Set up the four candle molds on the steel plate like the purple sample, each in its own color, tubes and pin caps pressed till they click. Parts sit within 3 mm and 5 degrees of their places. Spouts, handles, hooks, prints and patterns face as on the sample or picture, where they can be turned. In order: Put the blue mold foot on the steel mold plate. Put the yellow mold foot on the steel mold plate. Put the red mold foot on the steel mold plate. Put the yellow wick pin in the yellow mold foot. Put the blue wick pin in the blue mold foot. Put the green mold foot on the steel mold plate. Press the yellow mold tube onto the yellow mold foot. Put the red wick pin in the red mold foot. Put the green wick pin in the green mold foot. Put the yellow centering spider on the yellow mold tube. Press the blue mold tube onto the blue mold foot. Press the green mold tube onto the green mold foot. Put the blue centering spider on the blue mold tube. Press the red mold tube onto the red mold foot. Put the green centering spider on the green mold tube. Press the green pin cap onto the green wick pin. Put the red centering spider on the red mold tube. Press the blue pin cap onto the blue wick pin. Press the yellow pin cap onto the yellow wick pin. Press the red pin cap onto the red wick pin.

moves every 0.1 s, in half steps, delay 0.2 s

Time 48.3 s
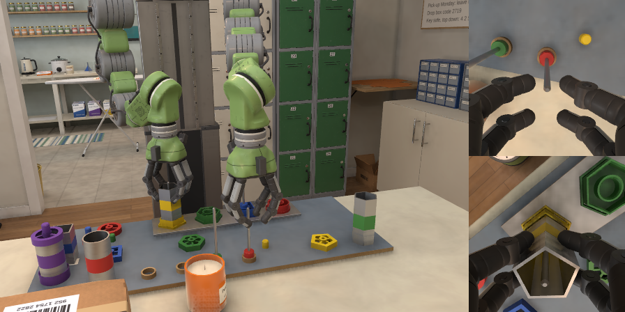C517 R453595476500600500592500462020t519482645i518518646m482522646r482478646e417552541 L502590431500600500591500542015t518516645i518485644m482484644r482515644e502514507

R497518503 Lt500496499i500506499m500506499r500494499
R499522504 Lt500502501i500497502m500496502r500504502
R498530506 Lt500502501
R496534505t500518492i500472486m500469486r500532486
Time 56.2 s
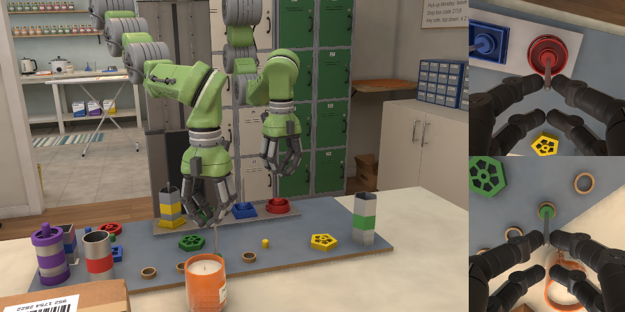C517 R481587426500600500593500463003t519491647i518510647m482509646r482491647e444516494 L523585488500600500591500542007t518512647i518489647m482491645r482508646e507544561

Rt500507497i500491496m500493496r500507496 L524532450500468500500t500517500i500482500m500481501r500519501
Rt500511496i500485494m500488494r500512494 L534536429498454499500t500513500i500486500m500485500r500515500
Rt500511495i500484493m500486494r500514493 L539540415497446500500
R499488504 L542540410497442500500
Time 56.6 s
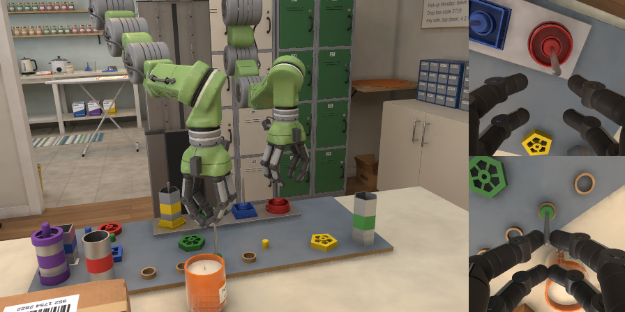C517 R481587426500600500593500463003t519491647i518510647m482507646r482494647e444516494 L526589484500600501586500551035t518526647i518475647m482476647r482524647e509545555

R498474506 L544538409498440499500
R495466512500502500500t500508496i500487495m500490495r500511495 L541534414497442497500
R492468525500502500500t500505498i500492497m500494497r500506497 L536530423496450499500
R490472549t500506497i500490496m500492496r500508496 L527524441496460499500
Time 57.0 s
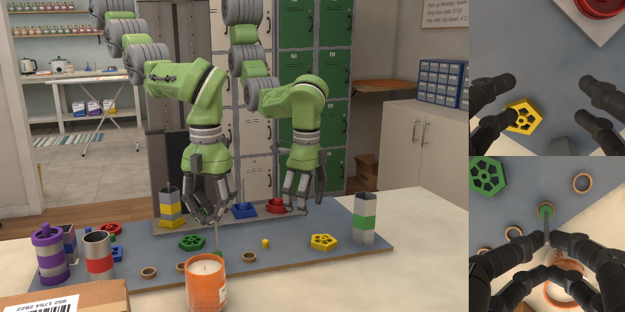C517 R482585426500600500593500463000t519492646i518508646m482506646r482495646e444517494 L536599463500600502555499584056t518536647i518464647m482464646r482536647e515543536

R486476575t500508497i500488495m500491496r500509496 L517514462496474499500
R482480598t500509496i500487494m500489495r500511495 L509506484496486499500
R481484612t500510495i500486493m500488494r500513494 L503500497
R481490618i500485493m500487494
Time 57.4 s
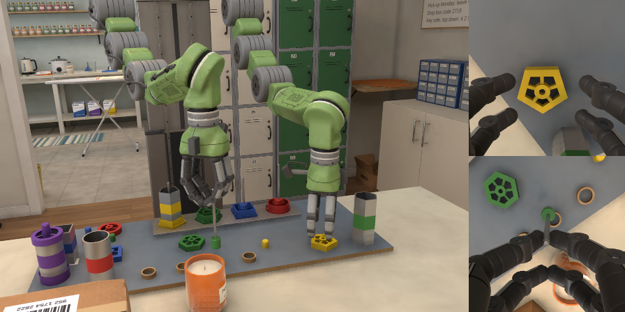C517 R480579435500600499592499462001t519492647i518509647m482506646r482494646e441529502 L542605449500600501528499596056t518536647i518464647m482464646r482536647e520534523

R481494618
R483496612
R484502599
R486506578e469476561 Le501498496
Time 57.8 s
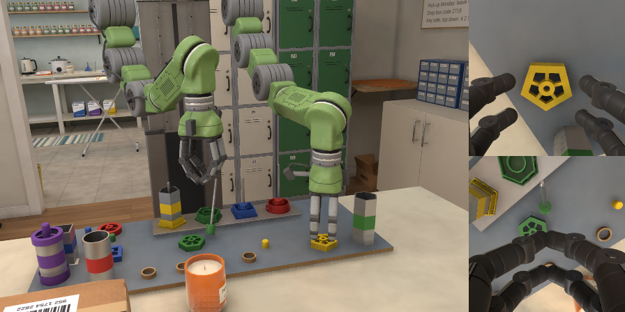C517 R477576456501600498592499462000t519495645i518505645m482506645r482495646e435542520 L543606448500600500525500597056t518536647i518464647m482464646r482536647e520534523

R491512550e478476541 Le500500497
R495510527e489490519 Le500500497
hold
Rt500506498i500492497m500491496r500509496
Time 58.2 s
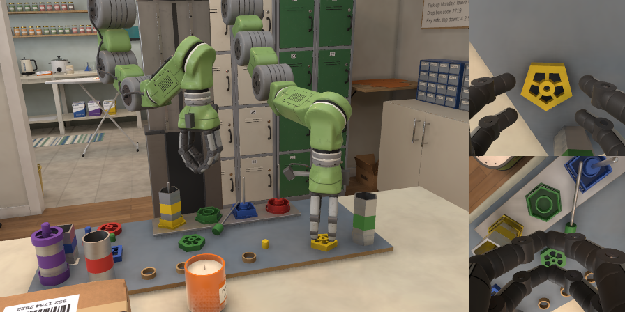C517 R474577476500600499592499462000t519494645i518505645m482506645r482495646e428540533 L543605448500600499525501597056t518536647i518464647m482464646r482536647e520534522

Rt500501500i500499500m500498499r500502499
Rt500500499
Rt500501499
R497500503i500498499
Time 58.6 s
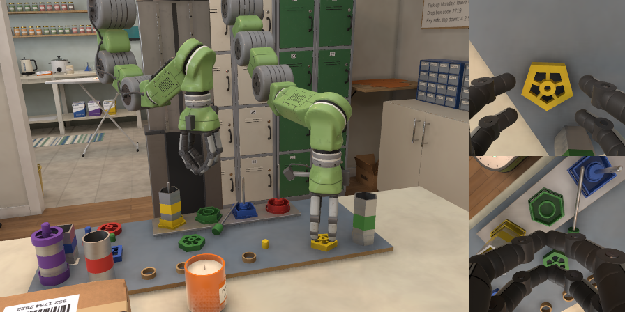C517 R474578477500600500592500462000t519494646i518506646m482506646r482494646e428540534 L543606448500600500525500597056t518536647i518464647m482464646r482536647e520534522

L497496503
R497500500
hold
hold
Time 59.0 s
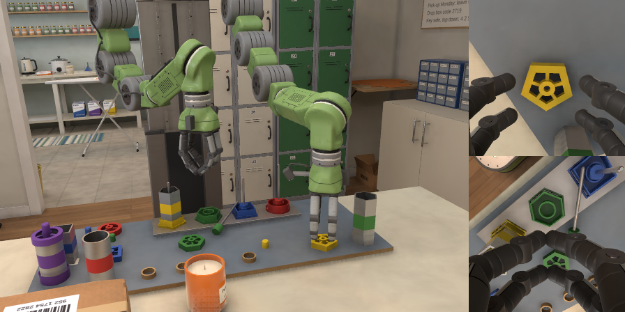C517 R474578477500600500592500462000t519493646i518506646m482507646r482494646e428540534 L543606448500600499525501597056t518536647i518464647m482464646r482536647e520534523

hold
Rt500494501i500503500m500504500r500496500
hold
Rt500494501i500503500
Rt500495500i500503499m500503499r500497499
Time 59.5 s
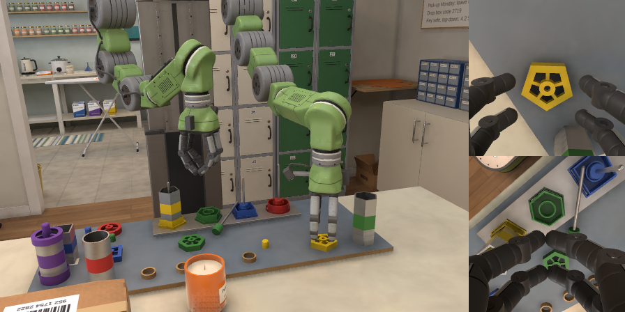C517 R474578477500600500592500462002t519490646i518507646m482508646r482492646e428540534 L543606448500600499525500597056t518536647i518464647m482464646r482536647e520534523

Rt500497500i500503500m500503500r500497500
Ri500503500m500503500r500497500
Ri500504500m500504501r500496500
Ri500504500m500504500
Ri500504500m500504500r500496500
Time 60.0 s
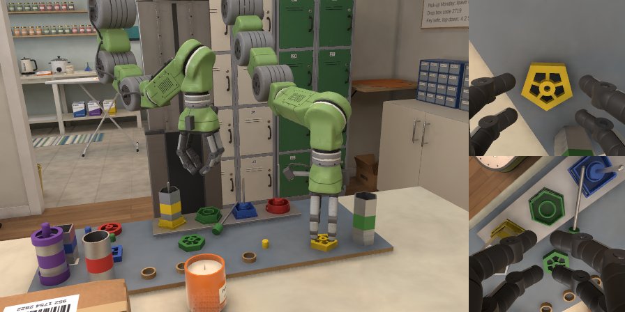C517 R474578477500600500592500462011t519484647i518511645m482513645r482488646e428540534 L543606448500600499525500597056t518536647i518464647m482464646r482536647e520534523

Ri500505501m500504501r500496501
Ri500505501m500505501r500495501
Ri500505501m500505501r500495501
R499500502i500507501m500506501r500493501
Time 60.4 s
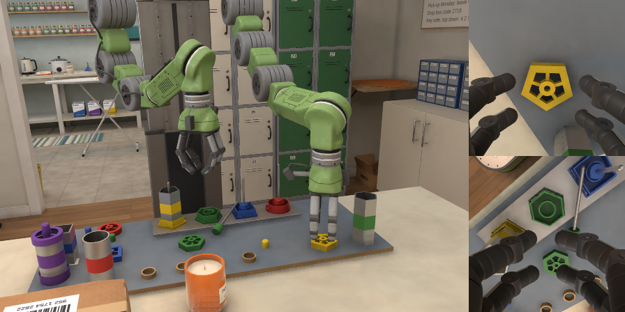C517 R474578477500600500592500462016t519484647i518516645m482517646r482484646e428540534 L543606448500600499525500597056t518536647i518464647m482464646r482536647e520534523

R501504498501500498500m500504500r500495500
R507510495505502497500m500503500
R513522488511502496500e511494475 Le501498496
R518536482516502493500r500499500e514496465
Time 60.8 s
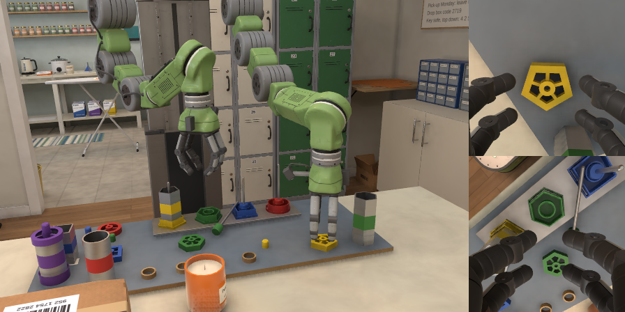C517 R474579476500600500592500462023t519484647i518523647m482523647r482477647e428540534 L543606448500600499525501597056t518536647i518464647m482464646r482536647e520534523

R524546475519504490500
R526552472520506488500
R525552474523506488500
R521552478523504488500
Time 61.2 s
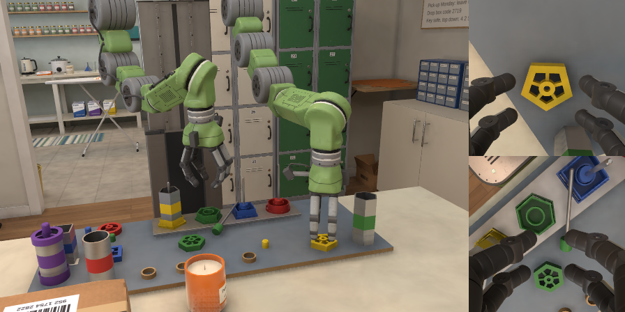C517 R478586473505599512592501460025t519484647i518524647m482524647r482476646e431540527 L543606448500600499525501597056t518536647i518464647m482464646r482536647e520536523

R513548485518502489500
R506540492515502489500
R500528497512502492500
R498516499507500495500
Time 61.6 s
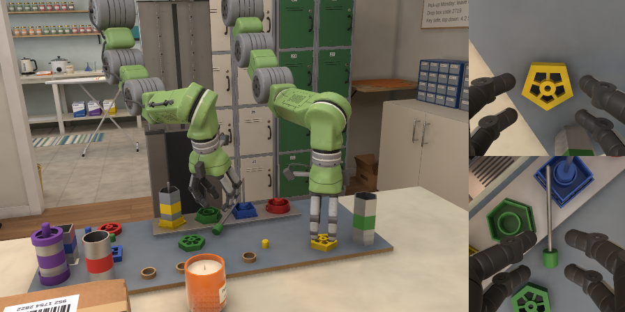C517 R484598468512595528590501457025t519484647i518524647m482525647r482476646e434540516 L543606448500600499525501597056t518536647i518464647m482464646r482536647e520536523

hold
hold
R497500503
hold
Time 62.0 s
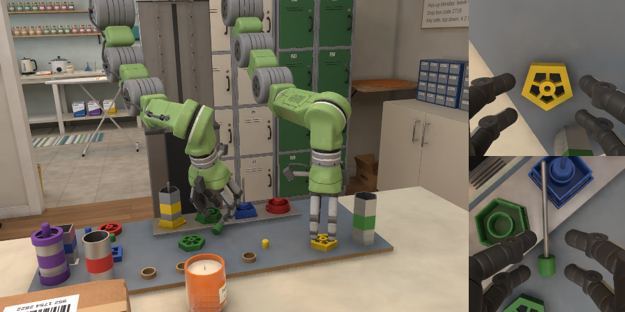C517 R484602467516593534590500457025t519484647i518524647m482525647r482476646e435539513 L543606448500600499525501597056t518536647i518464647m482464646r482536647e520536523

hold
hold
R497510503500502500500
R497524503500504500500
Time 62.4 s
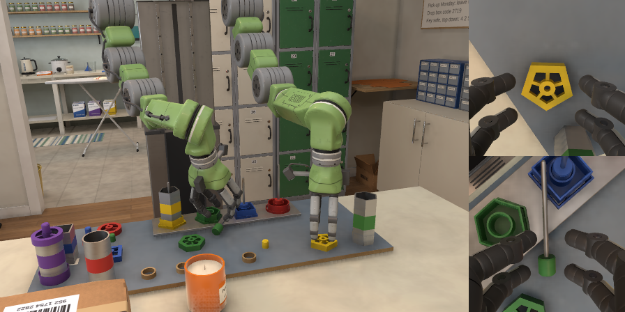C517 R484602468516593534590500457025t519484647i518524647m482525647r482476646e434540513 L543606448500600499525501597056t518536647i518464647m482464646r482536647e520536523

R496532502
R497532500
R499524502
R499516502e503502497 Le501478493
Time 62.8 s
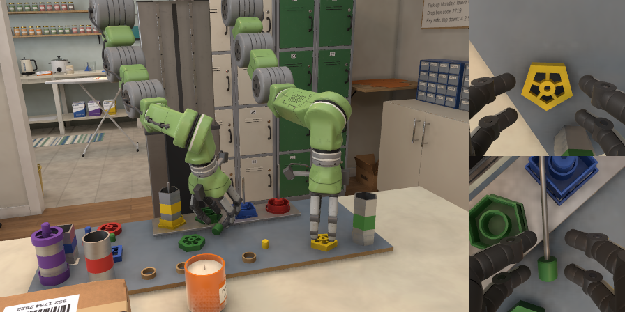C517 R484608468516593534590501455025t519484647i518524647m482525647r482476646e434541513 L543606448500600499525501597056t518536647i518464647m482464646r482536647e520536523

R497508503e500502497
Re500498497
hold
hold
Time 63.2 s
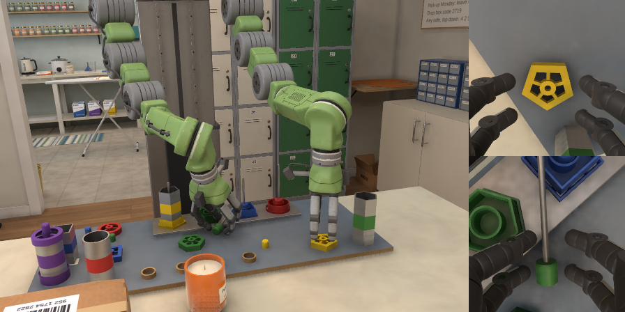C517 R484611467516593534590500455025t519484647i518524647m482525647r482476646e435541513 L543605448500600499525500597056t518536647i518464647m482464646r482536647e520533522

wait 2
Rm500493501r500508500
Rm500492500
Rm500491500r500508500
Rm500490498r500509499
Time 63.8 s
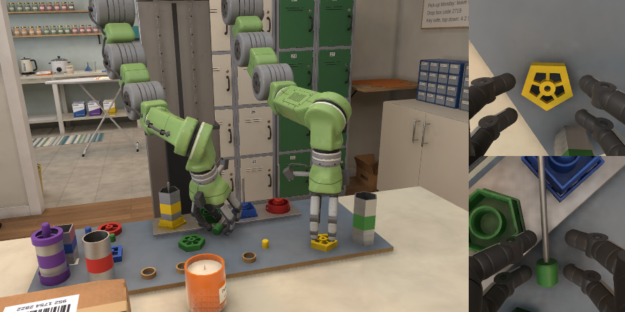C517 R484611467516593533590500455025t519484647i518524647m482522647r482479647e434542513 L543606448500600500525500597056t518536647i518464647m482464646r482536647e520534523

Rm500490498r500509499
Rm500489497r500510498
Rm500490497
Rr500510497
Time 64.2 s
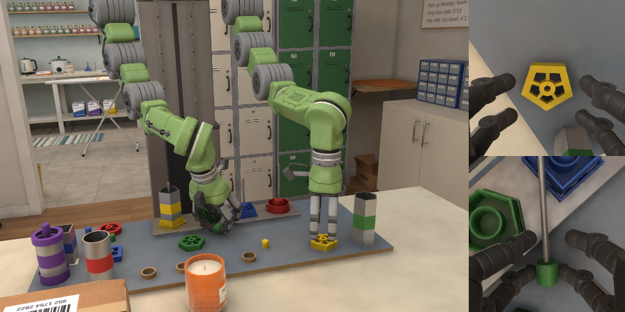C517 R484611467516593533590500455025t519484647i518524647m482517648r482483648e434542513 L543606448500600499525501597056t518536647i518464647m482464646r482536647e520534523

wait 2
R497496503
R499492502
R498486496
R499478489497496500500
R500472479493486502500
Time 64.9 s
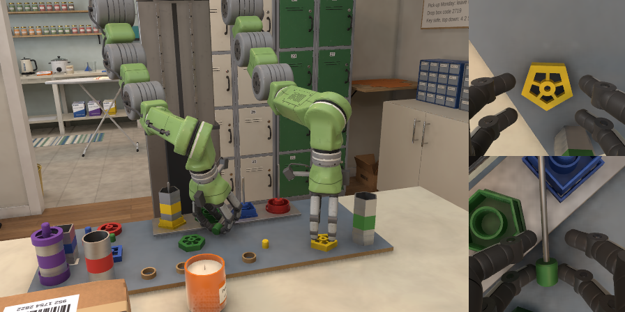C517 R484611468516593533590500455025t519484647i518524647m482516648r482483648e434542513 L543606448500600499525500597056t518536647i518464647m482464646r482536647e520534523

R502470467489472504500
R498474462485458505500
R495478459479448506500
R491484461476440503500
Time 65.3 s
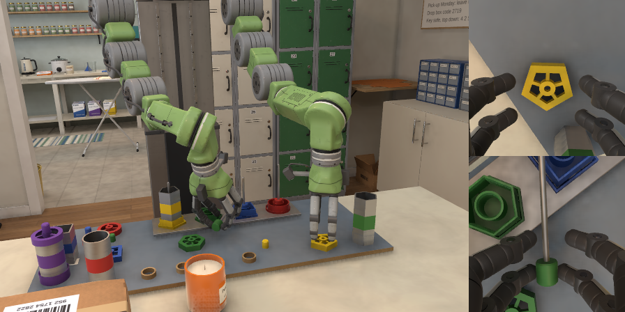C517 R484605462512594531594500465025t519484647i518524647m482516648r482483648e437537509 L542606448500600499525501597056t518536647i518464647m482464646r482536647e520534523

R489490464479436500500
R485494469484436500500
R482498469490436499500
R479498472496436499500
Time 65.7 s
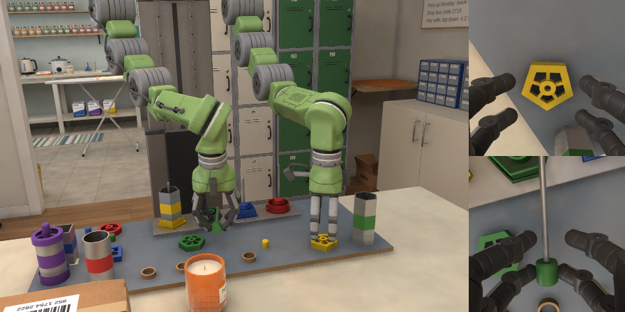C517 R483603453499598518600500508025t519484647i518524647m482516648r482483648e441532507 L543606448500600499525500597056t518536647i518464647m482464646r482536647e520534523

R475498474498438499500
R473498477500438500500
R470498480500436500500
R469496484500436500500
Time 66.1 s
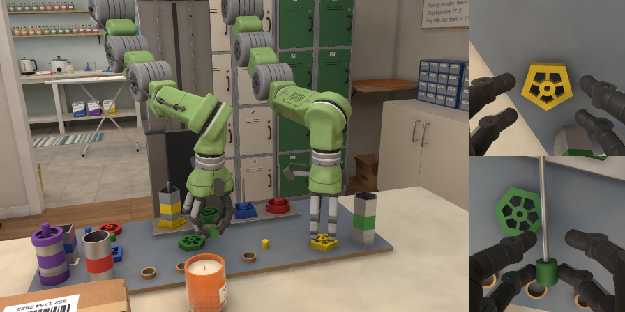C517 R479603446493599512585500553025t519484647i518524647m482516648r482483648e442528504 L543606448500600499525500597056t518536647i518464647m482464646r482536647e520534523

R465498489499436502500
R461498490497436500500
R456498494500436500500
R453496497500436503500
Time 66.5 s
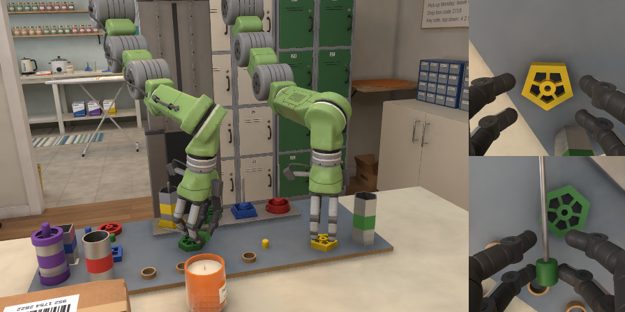C517 R472603441488599507551500586025t519484647i518524647m482516648r482483648e441527503 L543606448500600499525500597056t518536647i518464647m482464646r482536647e520534523

R453496499501436508500
R452498504500438518500
R449496507497438531500
R450500513492440543500
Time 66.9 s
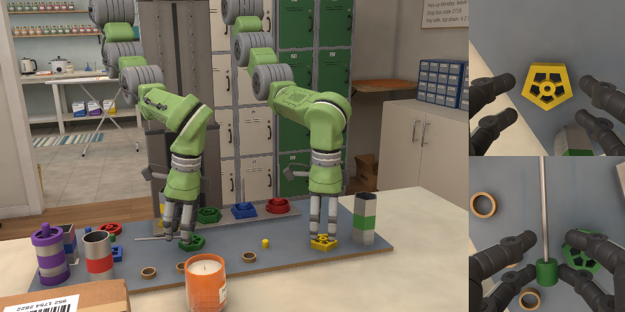C517 R463602440484599501506500600025t519484647i518524647m482516648r482483648e436531507 L542606448500600500525500597056t518536647i518464647m482464646r482536647e520534523

R452504517487446549500
R459510520480460551500
R469514518476474550500
R486520514476486550500
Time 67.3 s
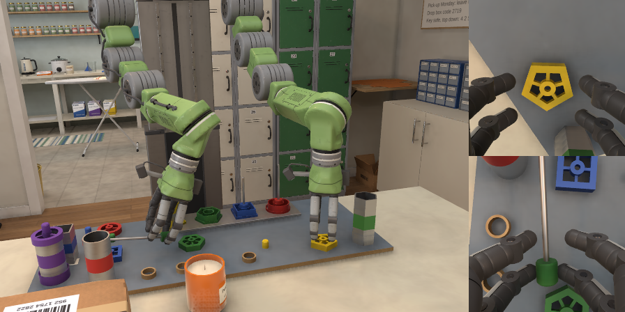C517 R451602441460590483463500593025t519484647i518524647m482516648r482483648e435536516 L543606448500600500525500597056t518536647i518464647m482464646r482536647e520534523

R499522510475494547500
R506520505479498537500e555480479 Le501498496
R506516505484500525500e546480476
R503510505490500515500e530494483 Le501496496
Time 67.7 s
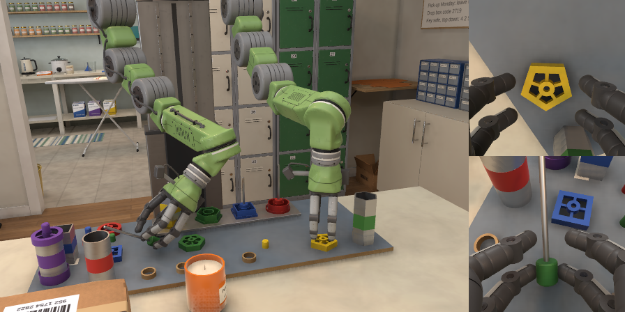C517 R447606443434565463451500587025t519484647i518524647m482516648r482483648e440540522 L542605448500600499525501597056t518536647i518464647m482464646r482536647e520533522

R498506506
R496502505
R495506503
R497504503
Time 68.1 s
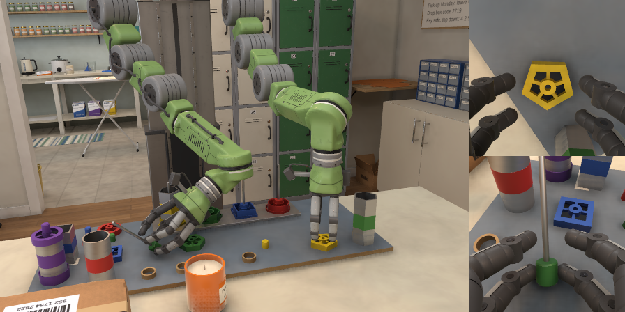C517 R448608443426553458451500587025t519484647i518524647m482516648r482483648e447538519 L543606448500600499525501597056t518536647i518464647m482464646r482536647e520534523

R500502503
R502502504
R503502505
R502502507
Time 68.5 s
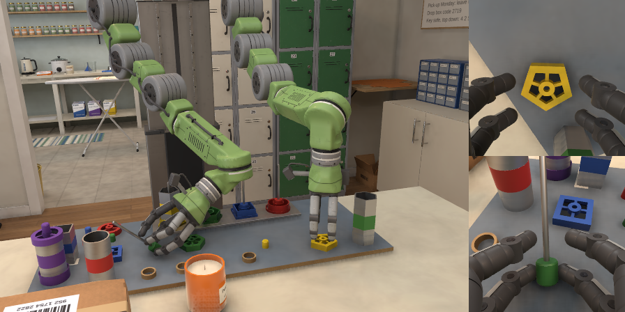C517 R448609443426553458451500587025t519484647i518524647m482516648r482483648e447538518 L542605448500600499525501597056t518536647i518464647m482464646r482536647e520534523

R502502507
R503502505
R503502505
R502502507
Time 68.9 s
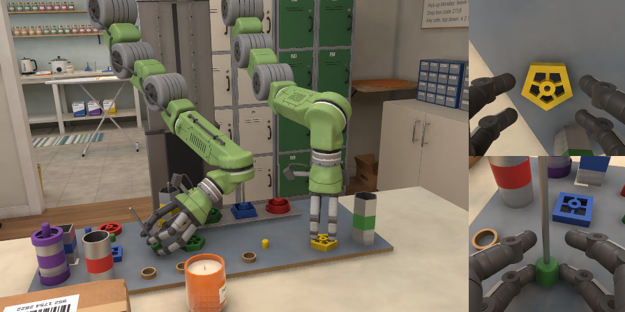C517 R449610444426553458450500587025t519484647i518524647m482516648r482483648e448537518 L543606448500600499525500597056t518536647i518464647m482464646r482536647e520534522

R500500506
R499500504e503502497
Re503504497
hold
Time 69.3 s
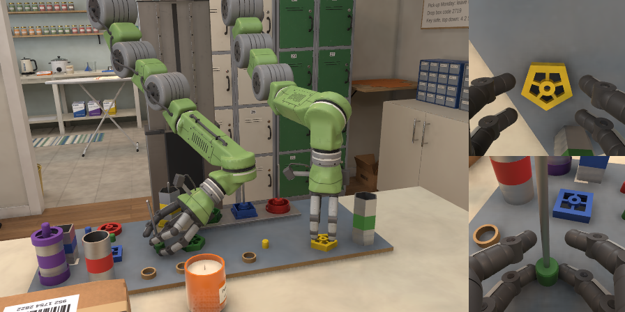C517 R450610444426553458450500587025t519484647i518524647m482516648r482483648e449537518 L543606448500600499525501597056t518536647i518464647m482464646r482536647e520534523

hold
R499500504499500502500
R500500506498500506500
R500500506498500506500
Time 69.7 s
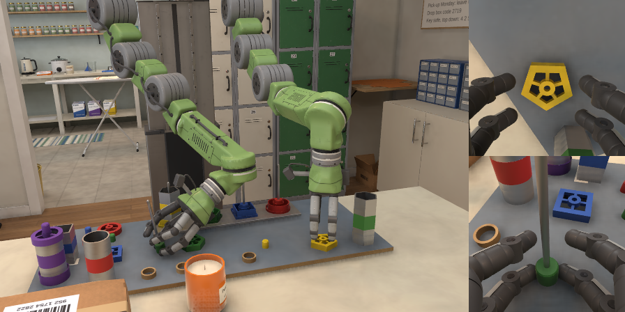C517 R450610445426553458451500587025t519484647i518524647m482517648r482483648e449537518 L543606448500600499525501597056t518536647i518464647m482464646r482536647e520534523

R500500506497500503500
hold
hold
hold
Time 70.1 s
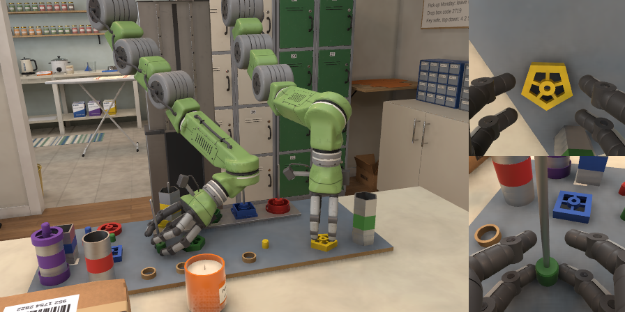C517 R451610445424549457451501587025t519484647i518524647m482517648r482483648e452536517 L543606448500600499525501597056t518536647i518464647m482464646r482536647e520534523

R496502505m500495499r500505499
Rm500500501r500501500
Rt500499500i500501500m500501500r500499500
R496502505501500498500t500498500i500502500m500502500r500498500
R495500503503500497500t500497500i500503500m500503500r500498500
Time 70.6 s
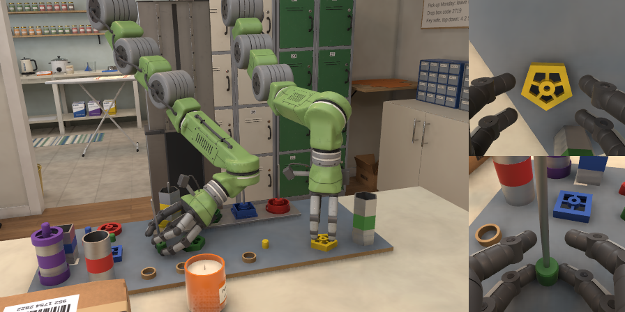C517 R451610445424549457450501587025t519484647i518524647m482517648r482483648e452536517 L543606448500600499525501597056t518536647i518464647m482464646r482536647e520534523

R495498503t500497500i500504500m500504500r500497500e492508503
R495496503503502497500t500493500i500506500m500510499r500490499e490508505
R495494503504500495500i500503500m500510499
R496490502504500493500i500500499m500506499r500492499
